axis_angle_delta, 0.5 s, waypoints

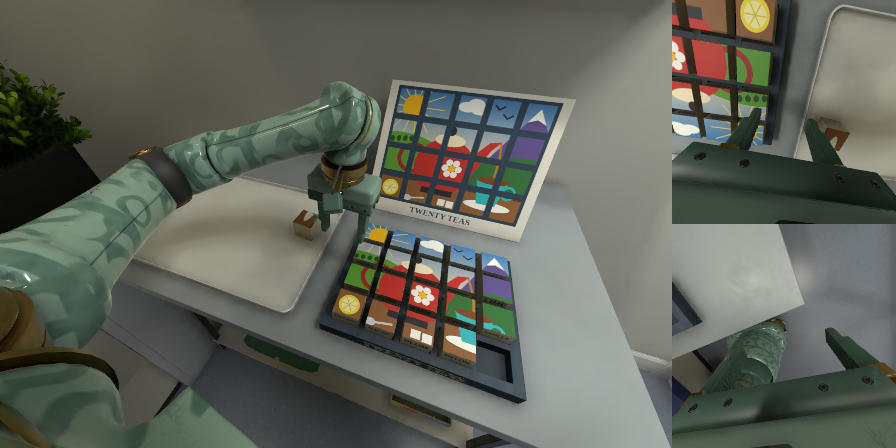R 350 -291 79, 0 0 -100, 0 -100 0, 110. L 491 199 97, -1 -1 -100, -9 100 -1, 62. Base. Head 30 45. Camera 192 41 451, 61 35 -71, 50 -87 0

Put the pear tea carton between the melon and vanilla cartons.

right position: 0.0 0.0 0.0; rotation: -0.99 0.09 -0.14 0.1
left position: 3.2 10.9 -2.5; rotation: 0.22 -0.22 -0.95 1.8
